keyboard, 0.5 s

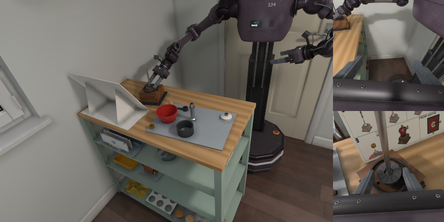R -181 595 1133, -67 57 -47, -57 0 82, 61. L 513 487 1033, -66 36 66, 71 0 70, 110. Base. Camera 1574, -9 58 81, 99 15 0

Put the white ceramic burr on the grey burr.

R> d48 r16 w13 q1 L> d1
